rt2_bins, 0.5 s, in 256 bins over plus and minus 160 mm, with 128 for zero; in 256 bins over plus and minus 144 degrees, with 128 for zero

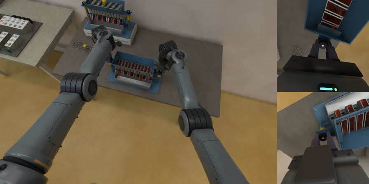R 646 -64 169, 0 0 -100, 29 96 0, 27. L 685 284 171, 0 0 -100, -100 -5 0, 26. Base. Camera 215 9 866, 36 6 -93, 16 -99 0

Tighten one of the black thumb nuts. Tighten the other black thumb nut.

0 128 128 128 128 128 72 198 128 128 128 128 128 72 198 128 128 128
